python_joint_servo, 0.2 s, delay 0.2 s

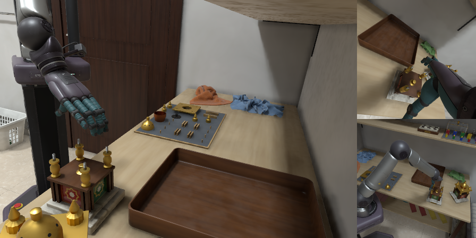R joints 10 40 5 90 45 24 -70, 647 12 205, 0 0 -100, 90 44 1, 96, tips 15 -35 108, 21 129 108, 4 130 108, -12 129 106, -30 123 85. Torso joints 735. Camera 1263 -113 472, -77 52 -37, 53 84 8
arm.servo_j([0.166, 0.698, 0.080, 1.579, 0.782, 0.412, -1.230])
arm.gripper.move(0.096)
arm.move_thumb(0.015, -0.035, 0.108)
arm.move_index(0.021, 0.129, 0.108)
arm.move_middle(0.004, 0.130, 0.108)
arm.move_ring(-0.012, 0.129, 0.106)
arm.move_little(-0.030, 0.123, 0.085)
torso.move(0.735)

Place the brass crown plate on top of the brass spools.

arm.servo_j([0.179, 0.656, 0.289, 1.766, 0.803, 0.331, -1.429])
arm.move_thumb(0.015, -0.032, 0.109)
arm.move_index(0.021, 0.127, 0.110)
arm.move_middle(0.004, 0.127, 0.110)
arm.move_ring(-0.012, 0.128, 0.108)
arm.move_little(-0.029, 0.123, 0.086)
